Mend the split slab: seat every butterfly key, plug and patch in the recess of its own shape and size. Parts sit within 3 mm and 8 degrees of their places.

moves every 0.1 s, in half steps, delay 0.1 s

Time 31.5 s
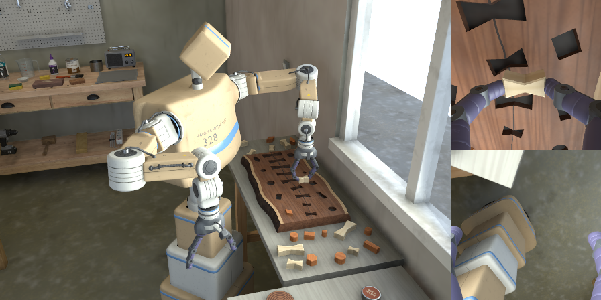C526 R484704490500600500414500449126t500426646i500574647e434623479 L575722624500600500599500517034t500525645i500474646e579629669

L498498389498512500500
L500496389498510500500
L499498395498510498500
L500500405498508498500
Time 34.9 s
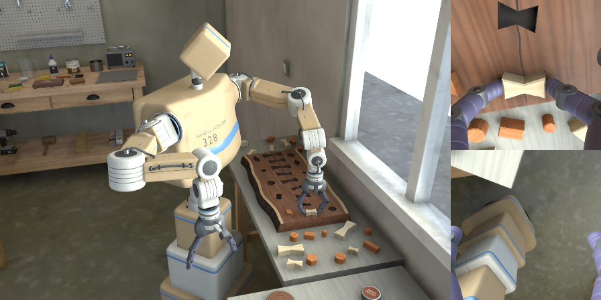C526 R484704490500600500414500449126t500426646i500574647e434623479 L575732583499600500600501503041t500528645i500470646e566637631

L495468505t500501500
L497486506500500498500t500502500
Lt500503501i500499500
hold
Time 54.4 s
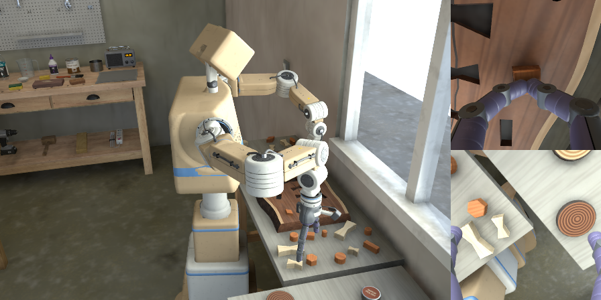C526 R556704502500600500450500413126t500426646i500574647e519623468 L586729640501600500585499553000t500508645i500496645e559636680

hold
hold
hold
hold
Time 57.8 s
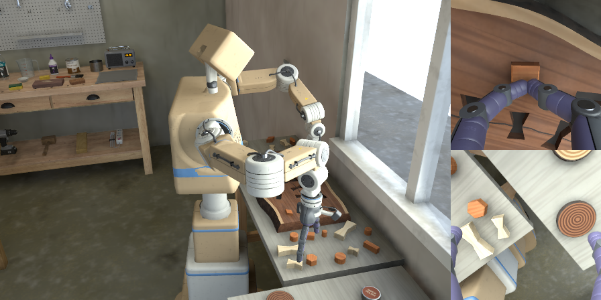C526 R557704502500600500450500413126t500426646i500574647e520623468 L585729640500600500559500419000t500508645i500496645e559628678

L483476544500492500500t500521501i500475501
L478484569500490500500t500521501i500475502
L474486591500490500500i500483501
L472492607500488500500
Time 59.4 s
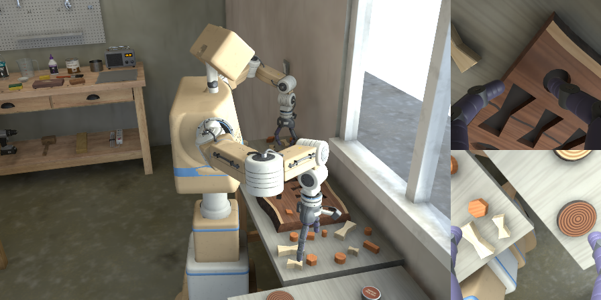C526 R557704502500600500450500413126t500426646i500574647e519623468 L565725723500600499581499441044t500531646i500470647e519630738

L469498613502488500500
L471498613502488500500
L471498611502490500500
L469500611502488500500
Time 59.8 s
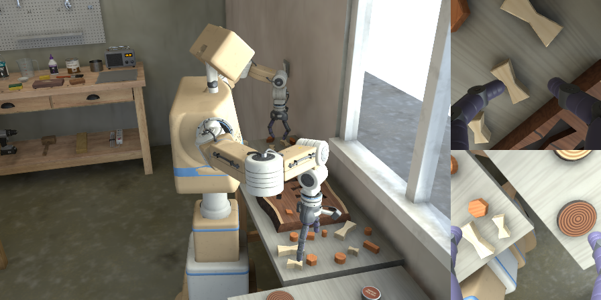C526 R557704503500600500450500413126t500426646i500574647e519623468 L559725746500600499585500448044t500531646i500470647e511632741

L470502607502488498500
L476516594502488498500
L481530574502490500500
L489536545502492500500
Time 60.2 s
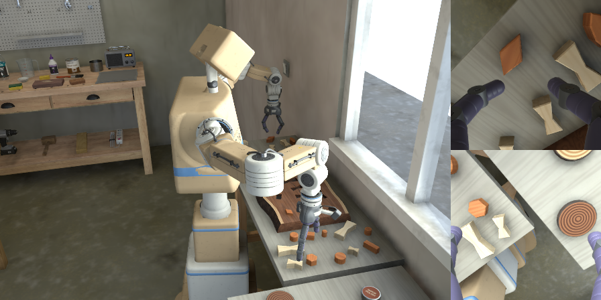C526 R557704503500600500450500413126t500426646i500574647e519623468 L554729765500600499589500455044t500531646i500470647e512635741

R498498498 L493532523502494500500
L495518509
hold
hold
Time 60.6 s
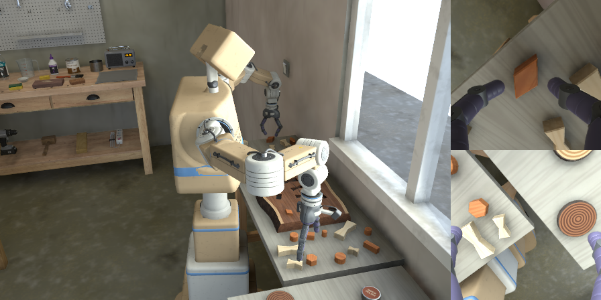C526 R557704503500600500450500413126t500426646i500574647e519623468 L553734769500600499590500457044t500531646i500470647e514637740

hold
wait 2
L499498496
L499496492
hold
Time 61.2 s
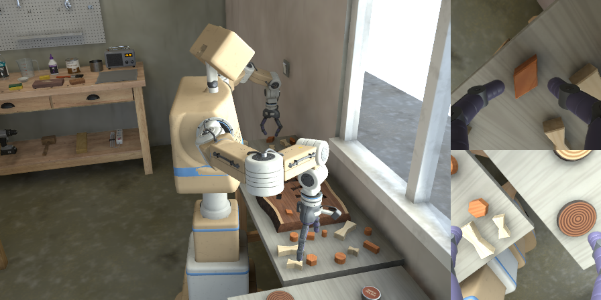C526 R557704503500600500450500413126t500426646i500574647e519623468 L553734769500600500590500457044t500531646i500470647e514637740

hold
hold
L496512497t500494500i500506500
L494526497
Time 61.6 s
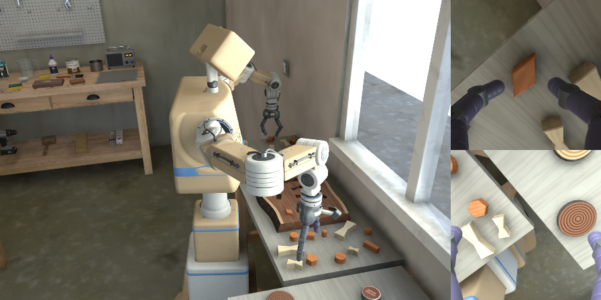C526 R557704503500600500450500413126t500426646i500574647e519623468 L553734768500600500590500457044t500531646i500470647e514637740

L494526499500498500500t500494500
L496518499t500494500i500506500
L498508498t500494500i500506500
Lt500494500i500506500
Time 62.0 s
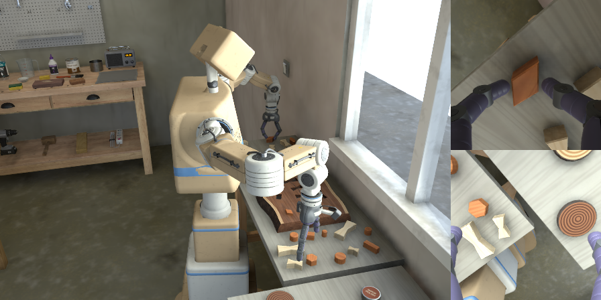C526 R557704503500600500450500413126t500426646i500574647e519623468 L553739768499600499591500458028t500522646i500477647e515640739

Lt500497500i500501500
Lt500485494i500523491
Lt500471485i500542476
L498494500t500462476i500553460
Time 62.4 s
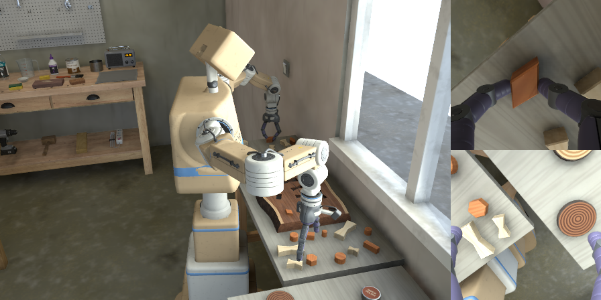C526 R557704503500600500450500413126t500426646i500574647e519623468 L553740768500600500591500458022t500518646i500480647e515640739

L498476500
L499454496500496498500t500463477i500553460
L500432484500484498500
L505420468500472500500
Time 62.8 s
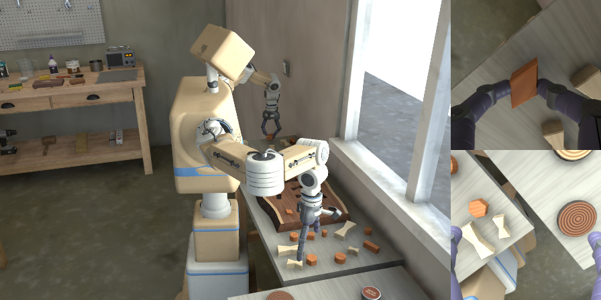C526 R557704503500600500450500413126t500426646i500574647e519623468 L553732767501600500593499462021t500517645i500480646e512636741

L515434440500466502500
L523458412500464502500
L528478395500466502500
L530490391500468500500
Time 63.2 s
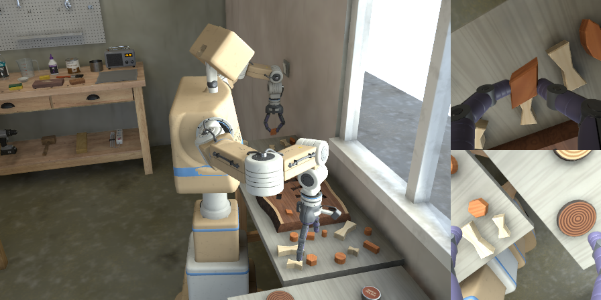C526 R557704503500600500450500413126t500426646i500574647e519623468 L558723752500600500599500486021t500517645i500480646e509633742

L531496389498468500500
L529498389498466500500
L529498387498466500500
L531498387498466500500
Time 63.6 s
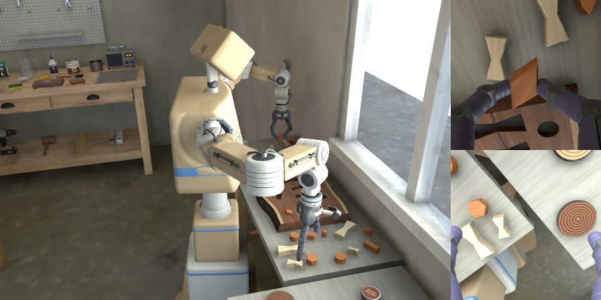C526 R557704503500600500450500413126t500426646i500574647e519623468 L564723729500600501600500508021t500517645i500480646e516633739

L531496389498468500500
Re502500500 L531496389498468500500e569488460
L529498389498468500500e572488450
L528496391498466500500e571494446
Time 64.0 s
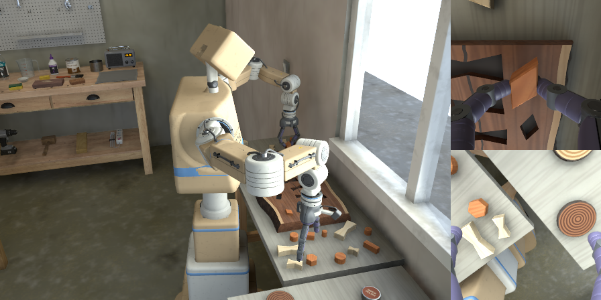C526 R557704502500600500450500413126t500426646i500574647e519623468 L571723707500600500595499530021t500517645i500480646e529631732

L525500403498470500500e562500447
L522502416498474500500e556496450
L517502440500480500500e543496458
L512500457498484500500e529496470
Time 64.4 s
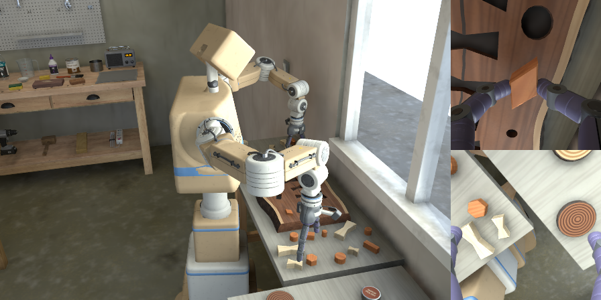C526 R557704502500600500450500413126t500426646i500574647e519623468 L576723689500600500588500547021t500517645i500480646e540631722

L503500478
hold
hold
hold
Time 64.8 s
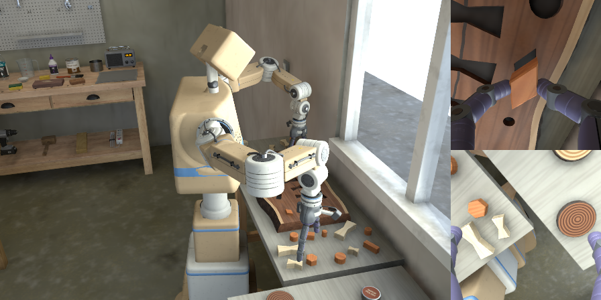C526 R557704502500600500450500413126t500426646i500574647e519623468 L577723686500600500586500551021t500517645i500480646e542630720

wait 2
L497498504
hold
L497498504
hold
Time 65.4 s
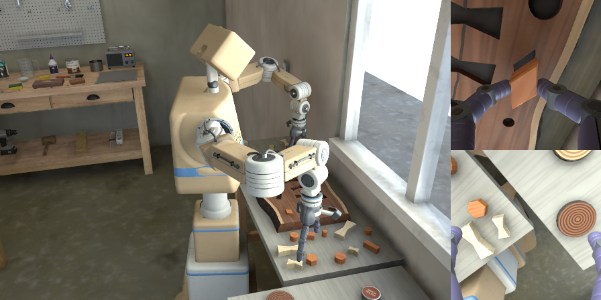C526 R557704502500600500450500413126t500426646i500574647e519623468 L577724687500600500586500551021t500517645i500480646e542631720

hold
hold
L498512500500500502500
L498526500497500506500
L498530500
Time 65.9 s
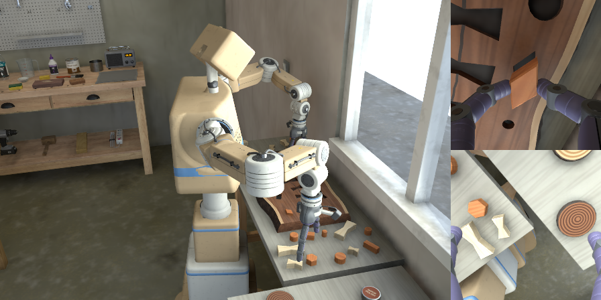C526 R557704502500600500450500413126t500426646i500574647e519623468 L577726687498600499586502551021t500517645i500480646e542632720

L498524500t500465478i500553459
L498518502
L498516502
L496520501
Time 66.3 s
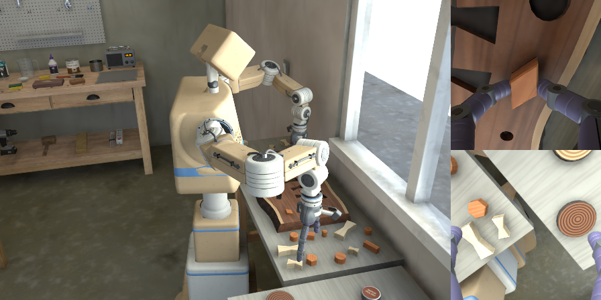C526 R557704502500600500450500413126t500426646i500574647e519623468 L577731687498600498586503551020t500517645i500480646e543635719

L493528503
L493526503
Lt500464477i500552462
hold
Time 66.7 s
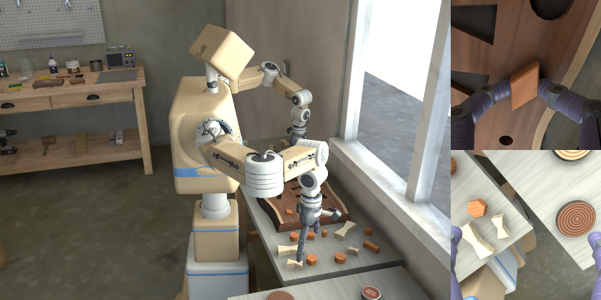C526 R556704502500600500450500413126t500426646i500574647e519623468 L577732687498600498586503551020t500517644i500480645e543636719

hold
L495508503t500480491i500531486
L496500501t500501500i500501500
L496500501t500503500i500499500
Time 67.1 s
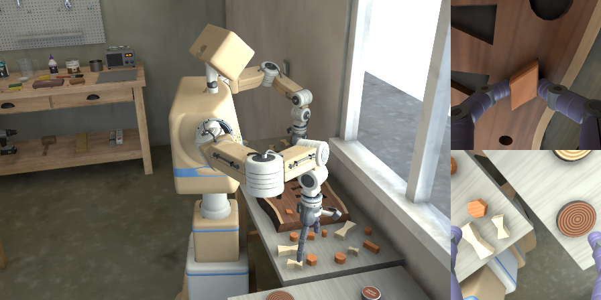C526 R557704502500600500450500413126t500426646i500574647e519623468 L577732687498600498586503551021t500517644i500479646e543636719

L496496501t500503500i500499500
L494478499503498496500
L494460499503498494500
L496466499503500494500
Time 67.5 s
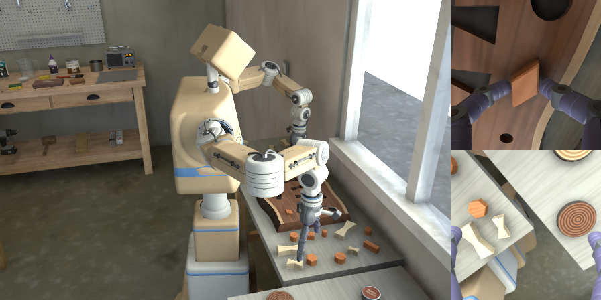C526 R557704502500600500450500413126t500426646i500574647e519623468 L576729687500600499586501551027t500521644i500478646e542634720

Lt500501501i500499500
L498496502t500503501
Li500498501
L498498500500496500500t500498501i500504500
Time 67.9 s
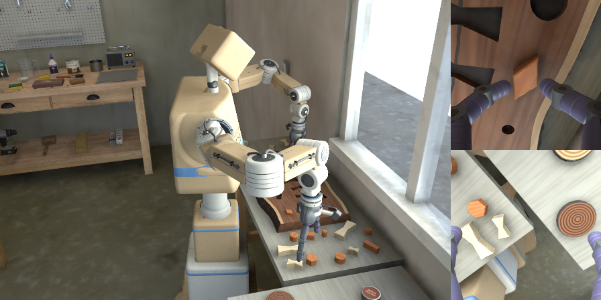C526 R557704502500600500450500413126t500426646i500574647e519623468 L576727687500600500586500551030t500523645i500477646e542633720

L498498500500480500500
L498498500500462500500i500505500
L498498500500452500500t500496500i500504500
L498498502500448500500t500496500i500504500e504502499
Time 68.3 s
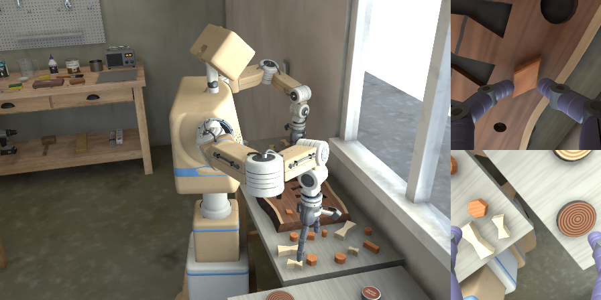C526 R557704502500600500450500413126t500426646i500574647e519623468 L577727686500600500573500569022t500520646i500481646e542634720

L496498501500450500500t500496500i500504500
L496496499500450500500t500496500i500504500
L498498500500450500500t500496500i500504500
L498498502500450500500t500496500i500504500
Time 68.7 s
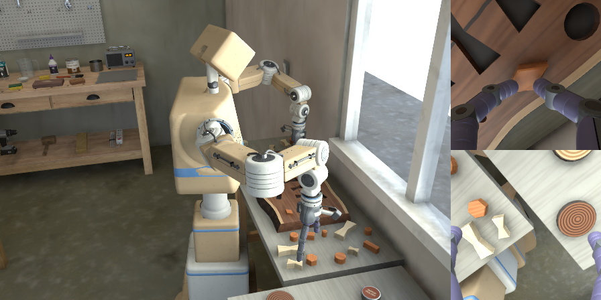C526 R557704502500600500450500413126t500426646i500574647e519623468 L576727687500600500544500590012t500514646i500486646e542635720

L498498502498450500500t500496500i500504500
L498498502498450500500t500496500i500504500
L498498500500448500500t500496500i500504500
L496500499500452500500t500496500i500504500
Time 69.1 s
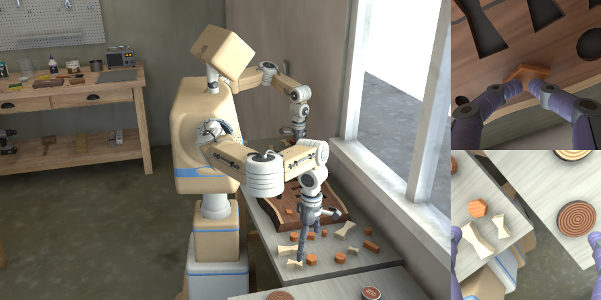C526 R557704502500600500450500413126t500426646i500574647e519623468 L576727687500600500509500600003t500509646i500490646e541636721

L496514499500470500500t500496500i500504500
L495528503500488500500t500496500i500504500e507512493
L495532503t500498500i500503499
L495538503t500495498i500509497
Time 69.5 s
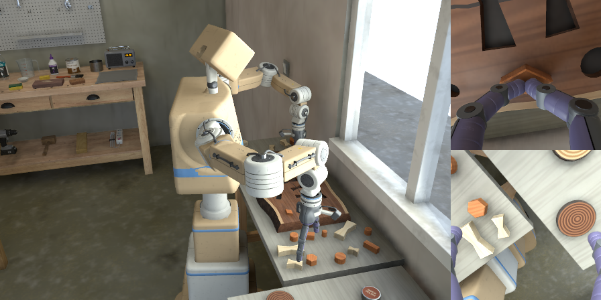C526 R556704502500600500450500413126t500426646i500574647e519623468 L576729687501600500495500600000t500506645i500494645e542637720

L495534503t500491496i500513494
Li500515493
hold
Li500514494
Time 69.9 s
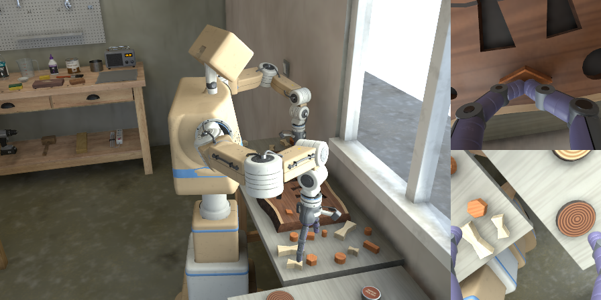C526 R556704502500600500450500413126t500426646i500574647e520623468 L576730687501600500495500600000t500505644i500494645e542637720

L493524503i500514495
L493504503t500499499i500507497
L493482503500500500500t500510502i500494501
L484476510500494500500t500517502i500485502
L473478518500488500500t500515502i500484502e485480518
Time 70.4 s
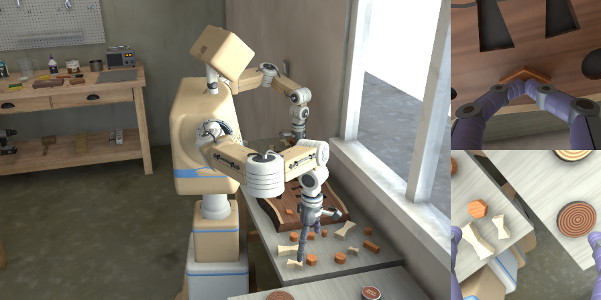C526 R557704502500600500450500413126t500426646i500574647e519624468 L576728687500600500495500600002t500510645i500492645e541636722

L457484528500478500500e474480528
L448486537498472500500i500495500e460482541
L439492546498468500500e445496546
L434494551500466500500
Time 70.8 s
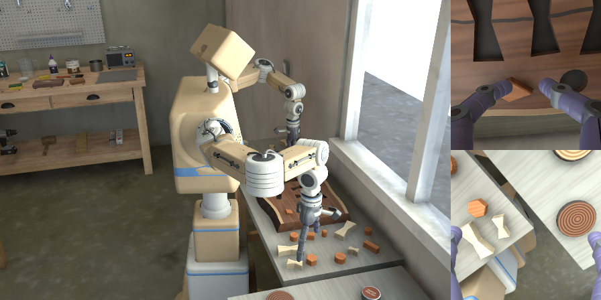C526 R557704502500600500450500413126t500426646i500574647e519623468 L569726692500600500481500598027t500522646i500478647e535633727

L430498552500464500500
L427498554500464502500
L427498554500464502500
L428498552500464500500
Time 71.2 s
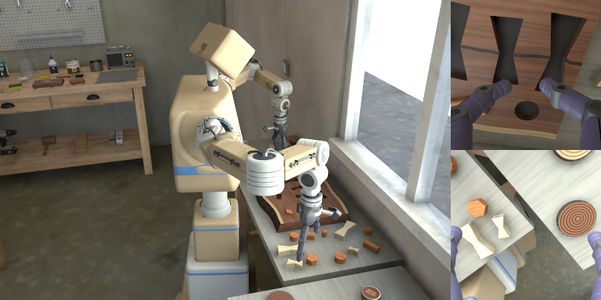C526 R557704502500600500450500413126t500426646i500574647e519622468 L553725704500600500455500589028t500522646i500478646e516634739

L428498552500464500500
L427498554500464500500
L427500554500464502500
L432502551500466502500e413514511
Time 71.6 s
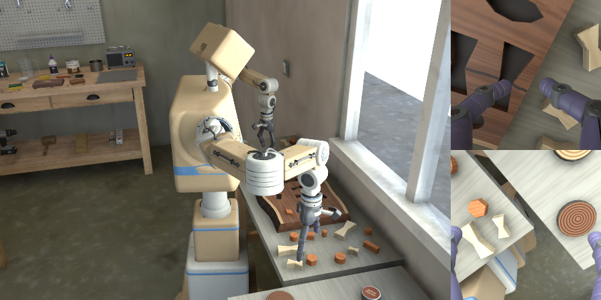C526 R557704502500600500450500413126t500426646i500574647e519622468 L541725714501600500436501577028t500522646i500478646e502635744

L439508546502466500500
L445516540502466500500
L459524530500468500500
L471530520500472500500
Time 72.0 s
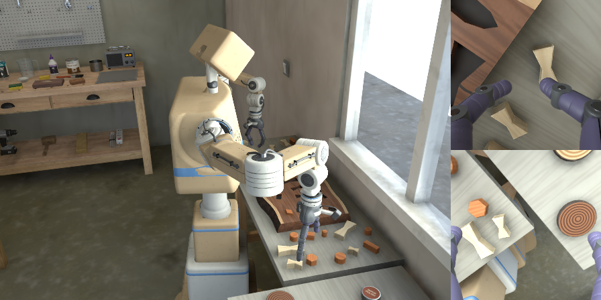C526 R557704502500600500450500413126t500426646i500574647e519623468 L527728724500600500417500556028t500522646i500478646e483637745

L482528512500480500500
L489520506500486500500
L494510501500492500500
hold
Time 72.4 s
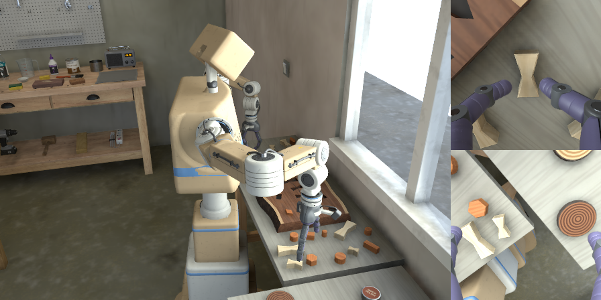C526 R557704503500600500450500413126t500426646i500574647e519623468 L524733727500600500410500544028t500522646i500478646e481637745

L498498500
hold
L500500500t500494499i500504500
L500514500500504500500
L498528502t500494500i500504500
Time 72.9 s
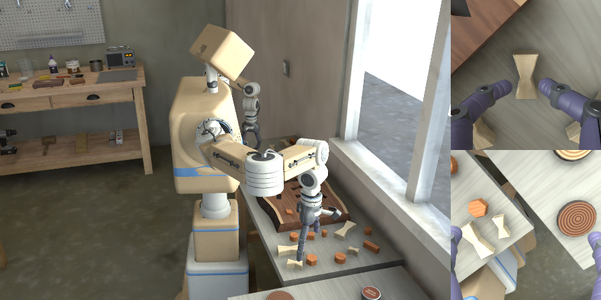C526 R557704502500600500450500413126t500426646i500574647e519623468 L524735727500600500410500545021t500518646i500480646e482638745

L498528502500504500500t500496500i500504500
L498520500t500496500i500504500
Lt500495500i500504500
L498502500t500496500i500504500
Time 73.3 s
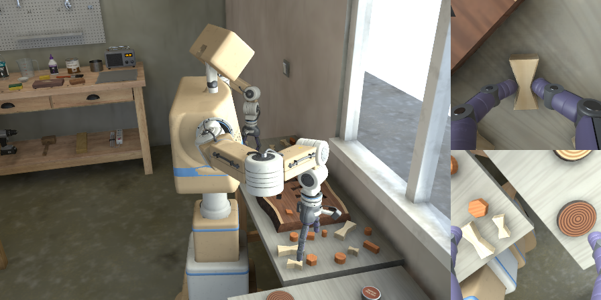C526 R557704503500600500450500413126t500426646i500574647e519623468 L524740727500600500411500546012t500513646i500484646e485638746

Lt500501500i500501500
Lt500488494i500520491
Lt500476486i500536478
L498494500t500467478i500545466
L498476498
